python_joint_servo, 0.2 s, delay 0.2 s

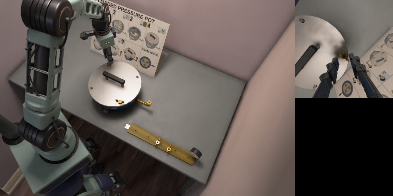R joints -22 29 15 108 -9 45 52, 418 263 174, 0 1 -100, 18 98 1, 32. Torso joints 402. Camera 124 -408 1072, 30 37 -88, 78 -62 0
arm.servo_j([-0.387, 0.498, 0.254, 1.877, -0.159, 0.787, 0.902])
arm.gripper.move(0.032)
torso.move(0.402)

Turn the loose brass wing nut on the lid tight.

arm.servo_j([-0.397, 0.536, 0.242, 1.889, -0.173, 0.736, 0.913])
